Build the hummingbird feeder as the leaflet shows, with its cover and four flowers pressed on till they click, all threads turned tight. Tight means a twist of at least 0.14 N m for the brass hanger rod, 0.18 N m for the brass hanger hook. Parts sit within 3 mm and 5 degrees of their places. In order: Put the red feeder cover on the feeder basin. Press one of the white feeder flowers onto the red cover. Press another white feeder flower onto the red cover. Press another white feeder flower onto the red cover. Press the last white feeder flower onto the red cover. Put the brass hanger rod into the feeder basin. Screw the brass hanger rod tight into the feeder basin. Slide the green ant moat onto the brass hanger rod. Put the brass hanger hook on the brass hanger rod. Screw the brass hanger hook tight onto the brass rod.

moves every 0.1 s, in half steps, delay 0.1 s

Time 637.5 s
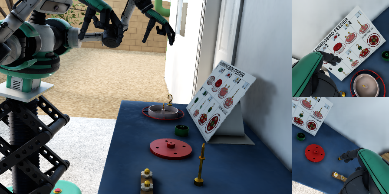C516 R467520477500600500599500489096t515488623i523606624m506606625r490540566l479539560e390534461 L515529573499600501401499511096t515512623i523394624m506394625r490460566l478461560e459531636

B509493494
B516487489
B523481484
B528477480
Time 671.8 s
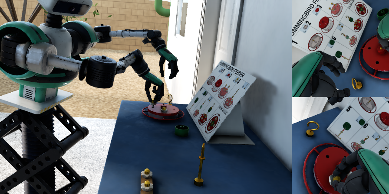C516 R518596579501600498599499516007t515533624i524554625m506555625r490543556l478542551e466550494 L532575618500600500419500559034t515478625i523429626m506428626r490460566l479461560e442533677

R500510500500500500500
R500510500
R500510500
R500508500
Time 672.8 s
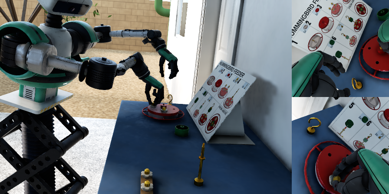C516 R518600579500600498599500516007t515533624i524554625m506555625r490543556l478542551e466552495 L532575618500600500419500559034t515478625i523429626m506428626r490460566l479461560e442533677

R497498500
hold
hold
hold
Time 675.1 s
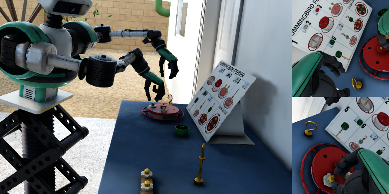C516 R518594576502600498599499516022t515526624i524562625m506563625r490542558l478541552e467549493 L532575618500600500419500559034t515478625i523429626m506428626r490460566l479461560e442533677

R496482401500504500500t500495500
R495488384501504498500i500503500r500500504l500500503e469494396
R494492373501506498500r500500502l500500502e458494389
R493494369500506500500r500500502e449496391
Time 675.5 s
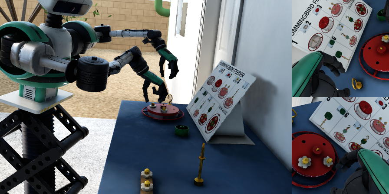C516 R516590555503600499599497512041t514519624i524574626m506574626r490541563l478540557e462548474 L532575618500600500419500559034t515478625i523429626m506428626r490460566l479461560e442533677

R493498369499506502500e439498396
R494496367500506500500r500500502l501500501e430496404
R494498367500508500500r500499501e422496410
R493500369500506500500r500499501e417496419
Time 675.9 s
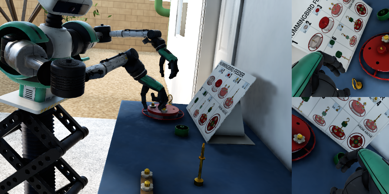C516 R515589526504600499600496507041t514519624i524574625m506575626r490541565l479539559e449547452 L532575618500600500419500559034t515478625i523429626m506428626r490460566l479461560e442533677

R494500370500506500500e413494429
R494502370500506500500e411492438
R494502370498506499500e410490448
R494504370498506499500e412490458
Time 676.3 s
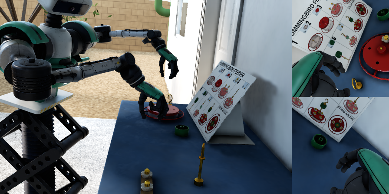C516 R513589498504600499600496503041t514519624i524574625m506575626r490540566l479539559e430546436 L532575618500600500419500559034t515478625i523429626m506428626r490460566l479461560e442533677

R494502370501508498500
R494504370501508498500
R494506370500506500500
R495508368500506500500
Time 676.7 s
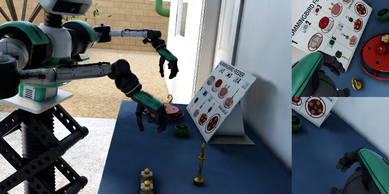C516 R511590473505600500600495498041t514519624i524574625m506575626r490540566l479539559e412544429 L532575618500600500419500559034t515478625i523429626m506428626r490460566l479461560e442533677

R495510368500506497500
R494510370500506497500
R493514374498506499500
R495516387498506499500
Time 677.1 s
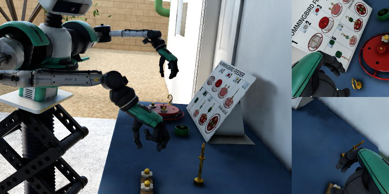C516 R509592445506600500600494494041t514519624i524574625m506575626r490540566l479539559e400543427 L532575618500600500419500559034t515478625i523429626m506428626r490460566l479461560e442533677

R495520403501506498500
R497524428
R498526451498504499500
R500516476
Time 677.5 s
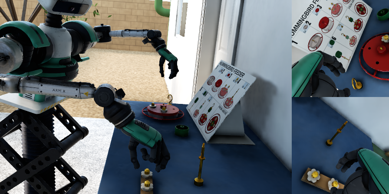C516 R508597423507600500599493491041t514519624i524574625m506575626r490540566l479539559e397543426 L532575618500600500419500559034t515478625i523429626m506428626r490460566l479461560e442533677

R500506494
R499500502500500500500
hold
hold
R501508496t501503500i500497500m501496499
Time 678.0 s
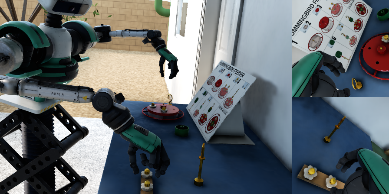C516 R508598421507600499599493490041t514519624i524574625m506575626r490540566l479539559e397544426 L532575618500600500419500559034t515478625i523429626m506428626r490460566l479461560e442533677

R502516494t501505500i500495500m501494499
R501522496i500495500e506498500
R501524498t500504500i500495500m500495500
R500520497t500504500i500495500m500496500
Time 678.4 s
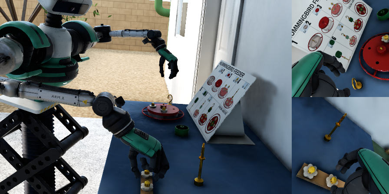C516 R508602420507600499599493490032t515522624i524570625m507569625r490540566l479539559e398544426 L532575618500600500419500559034t515478625i523429626m506428626r490460566l479461560e442533677

R500516500t500504500i500495500m500496500
R500510500t500504500i500495500m500496500
R500506500t500504500i500495500m500496500
Rt500504500i500495500m500496500
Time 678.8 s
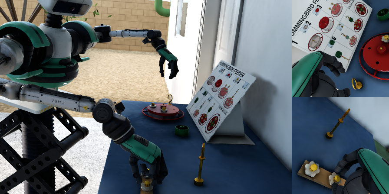C516 R508605420507600499599493490024t515526624i524565625m507565625r490540566l479539559e398545427 L532575618500600500419500559034t515478625i523429626m506428626r490460566l479461560e442533677

Rt500504500i500494500m500496500
Rt500504500i500494500m500496500
Rt500504500i500494500m500496500
Rt499505500i500494500m500495500
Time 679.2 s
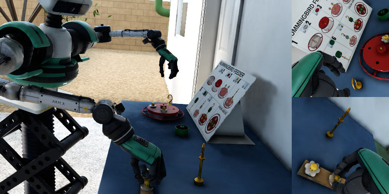C516 R508606420507600499599493490012t516532624i524557626m507559625r490540566l479539559e398545427 L532575618500600500419500559034t515478625i523429626m506428626r490460566l479461560e442533677

Rt499500500i500498499m500498500
Rt500505498i499497498m499498499
Rt501510497i498496498m499497498r500500497l500500498
Rt502514495i498494498m499495497
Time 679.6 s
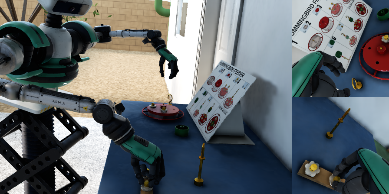C516 R508605420507600499599493490009t515532625i524554625m506557625r490540566l479539559e398545427 L532575618500600500419500559034t515478625i523429626m506428626r490460566l479461560e442533677

Rr500500497l501500497
R500496500i499493497m500494497r500500497
R500478500t501512497r500500497l501501498
R500458506r500500497l500500498
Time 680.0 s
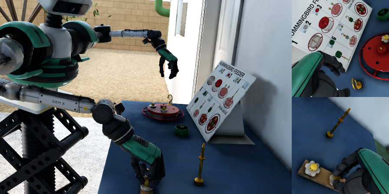C516 R508605420507600499599493490006t516535624i524554625m506557625r490540562l479539556e398545427 L532575618500600500419500559034t515478625i523429626m506428626r490460566l479461560e442533677

R504448522500498500500i498494498r500500497l500500498
R509444548500494500500
R515440577500492500500r500501497l500501498
R519440599500490500500
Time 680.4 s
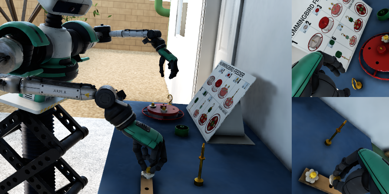C516 R509595425507600499599493492006t516535624i524554625m506557625r490540559l479540554e398543426 L532575618500600500419500559034t515478625i523429626m506428626r490460566l479461560e442533677

R525444615500488500500
R525452623502486501500r500501499l500501499e550494507
R524458627502486501500e556492509
R526464629500488500500e565494514
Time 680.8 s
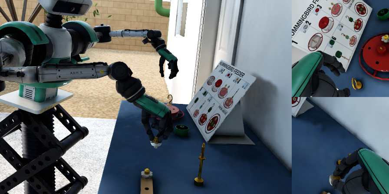C516 R514585445507600500600493499006t516535624i524554625m506557625r490541557l479541552e405542427 L532575618500600500419500559034t515478625i523429626m506428626r490460566l479461560e442533677

R526474631500488500500t500512496r499501499l500501499e575498520
R527476633500488500500e578498526
R525484633502488501500e585498534
R525486633501488498500e584498541
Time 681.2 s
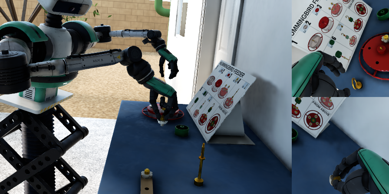C516 R521578477507600500599493509006t515535624i524554625m506557625r490542556l478542551e420541431 L532575618500600500419500559034t515478625i523429626m506428626r490460566l479461560e442533677

R525494633500488500500e584500550
R526494634500488500500e586498559
R526500634501488498500e582496564
R527504633501488498500
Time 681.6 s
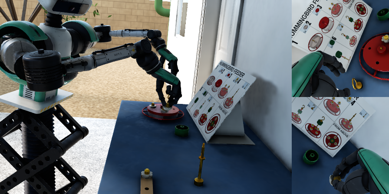C516 R527575505506600501598494518006t515535624i524554625m506557625r490542556l478542551e439541442 L532575618500600500419500559034t515478625i523429626m506428626r490460566l479461560e442533677

R527508633501488498500
R525512633501490498500
R525520633501488498500
R526526631501488498500e552504601
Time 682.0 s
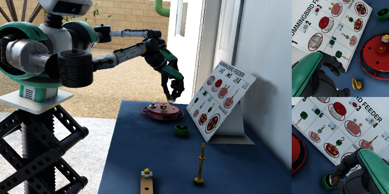C516 R532577531506600502597493525006t515535624i524554625m506557625r490542556l478542551e455541459 L532575618500600500419500559034t515478625i523429626m506428626r490460566l479461560e442533677

R526532629501488498500
R524538625501488498500
R522546612501488498500
R519546594501490498500
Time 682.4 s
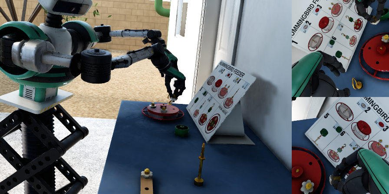C516 R538583559506600502594494534006t515535624i524554625m506557625r490542556l478542551e465543482 L532575618500600500419500559034t515478625i523429626m506428626r490460566l479461560e442533677

R513546567501492498500
R509542542e500514543
R505526518
hold
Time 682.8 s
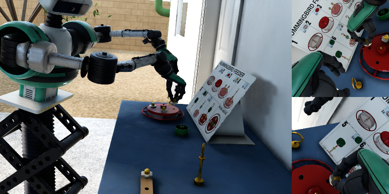C516 R542593577505600503591494540006t515535624i524554625m506557625r490542556l478542551e467547498 L532575618500600500419500559034t515478625i523429626m506428626r490460566l479461560e442533677

hold
hold
hold
hold
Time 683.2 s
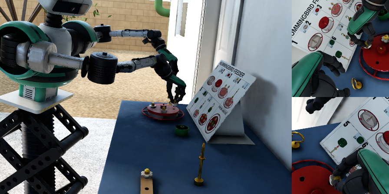C516 R542595579506600503591493540006t515535624i524554625m506557625r490542556l478542551e467548498 L532575618500600500419500559034t515478625i523429626m506428626r490460566l479461560e442533677

hold
R500500497
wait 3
R500502500
R499506502498500499500
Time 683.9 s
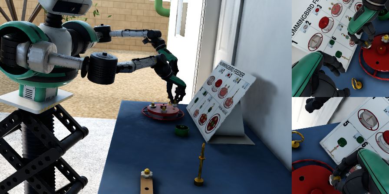C516 R542595578506600503591493540006t515535624i524554625m506557625r490542556l478542551e467548498 L532575618500600500419500559034t515478625i523429626m506428626r490460566l479461560e442533677

R497510503
R497510503
R499510502
R500510500
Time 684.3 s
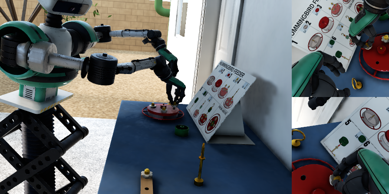C516 R542597579507600502591493540006t515535624i524554625m506557625r490542556l478542551e467549498 L532575618500600500419500559034t515478625i523429626m506428626r490460566l479461560e442533677

R498510499
R498510499
R500506500
hold
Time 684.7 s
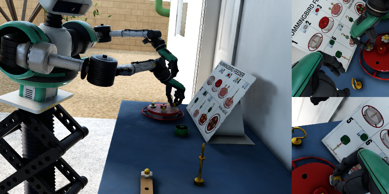C516 R542599579507600503591493540006t515535624i524554625m506557625r490542556l478542551e467550498 L532575618500600500419500559034t515478625i523429626m506428626r490460566l479461560e442533677

R500500500
hold
hold
R500506500
R500514500
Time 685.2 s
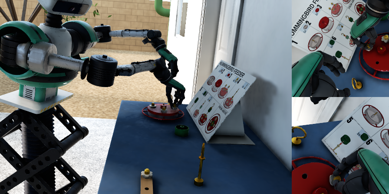C516 R542600579507600503591493540006t515535624i524554625m506557625r490542556l478542551e466550498 L532575618500600500419500559034t515478625i523429626m506428626r490460566l479461560e442533677

R498518499
R500524500497500500500
hold
R501522498499500502500
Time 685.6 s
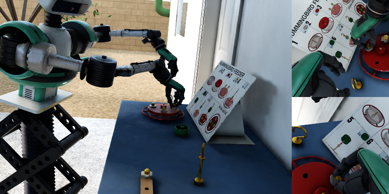C516 R542600579507600502591492540006t515535624i524553625m506557624r490542556l478542551e466551499 L532575618500600500419500559034t515478625i523429626m506428626r490460566l479461560e442533677

hold
hold
R501516498t501509497i499495498m500496498r500501500
R500510500497500500500t500503499i500498499m500499499
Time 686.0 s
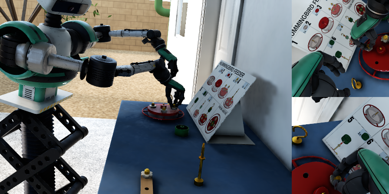C516 R542601579507600502591493541006t515535624i524553625m506557624r490542556l478542551e466551499 L532575618500600500419500559034t515478625i523429626m506428626r490460566l479461560e442533677

R500504500t500499500i500501500m500501500r500499500
R500496500t500498500r500499500
R498480499t500498500i499502500m500502500
R498462496t500498500i500502500m500502500
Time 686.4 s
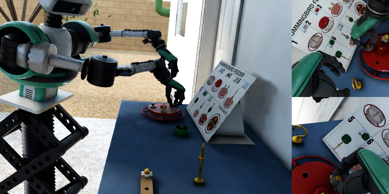C516 R542600579507600501591493541009t515533624i524555625m506559624r490542556l478542551e467550499 L532575618500600500419500559034t515478625i523429626m506428626r490460566l479461560e442533677

R494456476t500495500i500507500m500506500r500500501l500499501e502476470
R490464454500502500500t500489500i500515500m500511500r500499504l501497503e499478446
R484474425500504500500t500487501i500517500m500513501l501497504e492486418
R478480401500504500500t500491501r500499507l501499505
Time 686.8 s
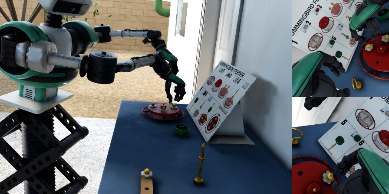C516 R541593574507600501591493540021t515528624i524562625m506565624r490541557l478541552e467546493 L532575618500600500419500559034t515478625i523429626m506428626r490460566l479461560e442533677

R475486383502506501500t500496500l500500503
R472490374500506503500r500500504l500500502
R471494372499506502500r500500502l500500502e452496391
R471496372499506502500r500500502e443492398
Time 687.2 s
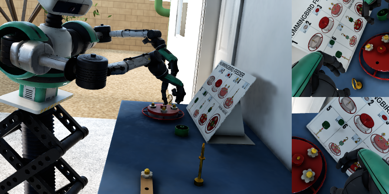C516 R535589550508600502593492536040t515519624i524574625m506574625r490540564l478539557e461546470 L532575618500600500419500559034t515478625i523429626m506428626r490460566l479461560e442533677

R471498369500508503500l500500502e435496404
R471498369500508503500e427498410
R471500369499506502500l501500501e422496419
R471500369499506502500e417496428
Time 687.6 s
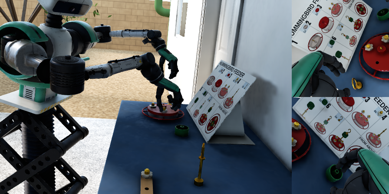C516 R530588526508600502595492531040t515519624i524574625m506574625r490540566l478539559e447545449 L532575618500600500419500559034t515478625i523429626m506428626r490460566l479461560e442533677

R470502370499506502500e415496436
R471502372499506502500e413494445
R473504370500506500500e413494453
R473504370502508501500e418492463
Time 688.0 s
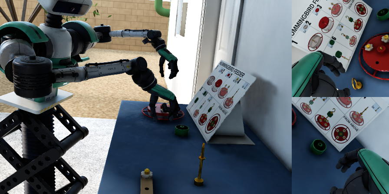C516 R522589495507600500596493527040t515519624i524574625m506574625r490540566l479539559e429544435 L532575618500600500419500559034t515478625i523429626m506428626r490460566l479461560e442533677

R471508372500508503500
R473506373500506500500
R471510372500506500500
R472512374500508500500
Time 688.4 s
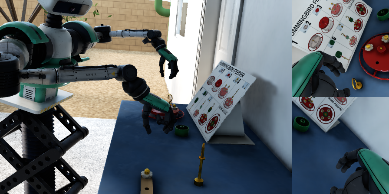C516 R516590470507600501597493522040t515519624i524574625m506574625r490540566l479539559e411543428 L532575618500600500419500559034t515478625i523429626m506428626r490460566l479461560e442533677

R475516388499506502500
R479522402499504502500
R485526429500504500500
R491526452500504500500
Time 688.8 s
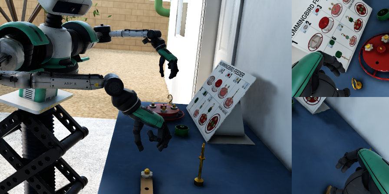C516 R510594443507600500598493518040t515519624i524574625m506574625r490540566l479539559e400543427 L532575618500600500419500559034t515478625i523429626m506428626r490460566l479461560e442533677

R494518476
hold
hold
hold
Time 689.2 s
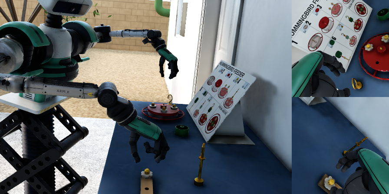C516 R508597436507600500598493516040t515519624i524574625m506574625r490540566l479539559e398543426 L532575618500600500419500559034t515478625i523429626m506428626r490460566l479461560e442533677

hold
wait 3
R501508498t500505500i500495500m500495500
R501518496
R501528496503500500500i500495500m500495500
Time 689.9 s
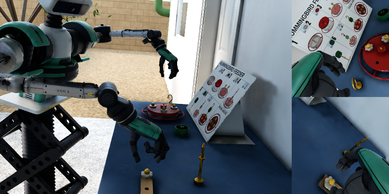C516 R508598436507600500598493516038t515520624i524573625m506573625r490540566l479539559e398544426 L532575618500600500419500559034t515478625i523429626m506428626r490460566l479461560e442533677

R500528497t500503500i500495500m500495500
R498524499t500503500i500495500m500495500
R498520499t500503500i500495500m500495500
R500514500t500504500i500495500m500495500
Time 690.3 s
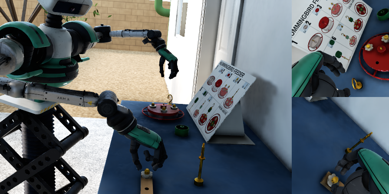C516 R508604436507600502598493516026t515525624i524566625m506566625r490540566l479539559e399545427 L532575618500600500419500559034t515478625i523429626m506428626r490460566l479461560e442533677

R500506500t500504500i500495500m500495500e503494500
Rt500504500i500495500m500495500
R500498500t500504500i500495500m500495500
Rt500504500i500495500m500495500
